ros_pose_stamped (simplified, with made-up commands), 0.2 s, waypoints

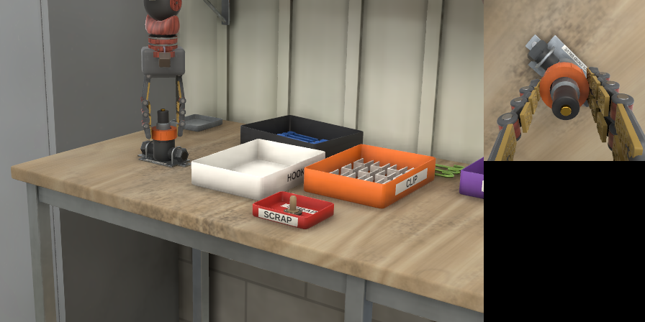R 728 -161 78, -1 1 -100, -57 82 1, 56. Camera -793 -1046 505, 87 40 -28, 42 -91 1
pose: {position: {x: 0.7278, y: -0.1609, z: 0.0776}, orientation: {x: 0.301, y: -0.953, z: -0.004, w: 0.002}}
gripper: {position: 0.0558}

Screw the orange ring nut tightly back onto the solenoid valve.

pose: {position: {x: 0.7268, y: -0.1614, z: 0.0787}, orientation: {x: 0.042, y: -0.999, z: -0.002, w: 0.005}}
gripper: {position: 0.0460}
